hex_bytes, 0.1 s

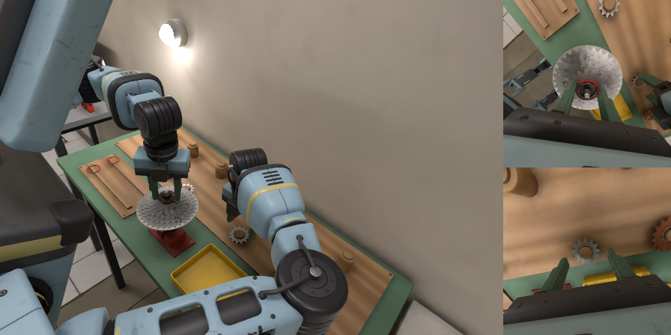R 32 597 498, 0 100 0, 73 0 -68, 71. L -155 494 494, -1 100 -1, 100 1 2, 41. Base. Camera 652, 6 62 78, 100 -10 0

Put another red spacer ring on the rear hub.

8008008008008008005BD800800819800800800BE9800800800
